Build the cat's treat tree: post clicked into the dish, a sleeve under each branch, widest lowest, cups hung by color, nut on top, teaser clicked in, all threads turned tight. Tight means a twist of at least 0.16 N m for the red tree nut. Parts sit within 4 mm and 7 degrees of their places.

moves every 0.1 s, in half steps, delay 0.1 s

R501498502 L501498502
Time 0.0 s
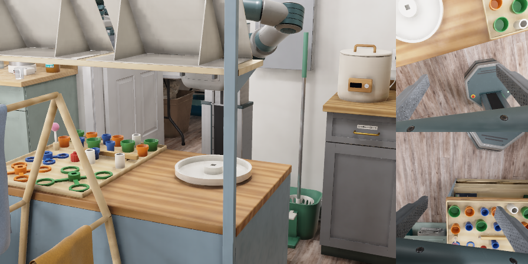C515 R396578819500600500586500448128e364525897 L500583754500600500414500552128e584529759

L512498503
L527498506
L552498508
R503498503 L575498511
L593498514
L602498515
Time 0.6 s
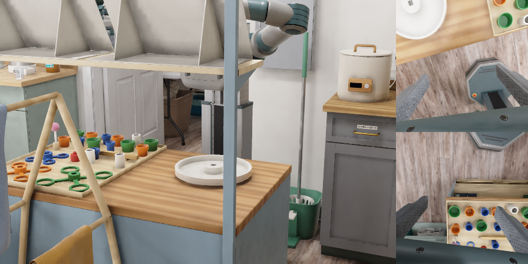C515 R396578819500600500586500448128e364525897 L507583755500600500414500552128e591530760

L607498515e593522529
L605498516e593522534
L606498517
L606498517
L606500517
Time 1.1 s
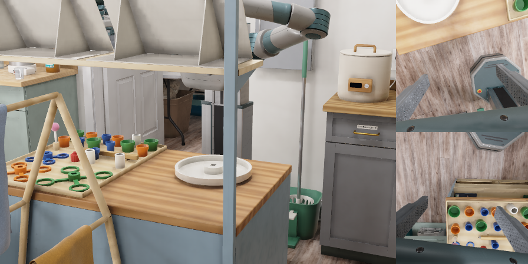C515 R397578819500600500586500448128e364526897 L528583757499600500414500552128e611535767

L603498516
L591498515
L573498512
L550498509
hold
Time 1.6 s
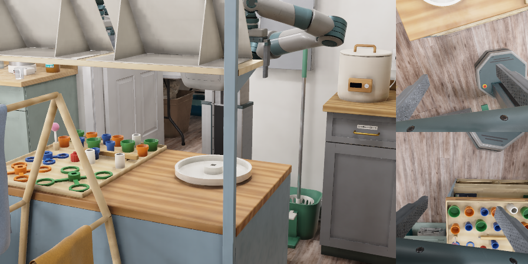C515 R397578819500600500586500448128e364526897 L550583760499600500414499552128e629544776

hold
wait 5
L500498504
L500496504
hold
hold
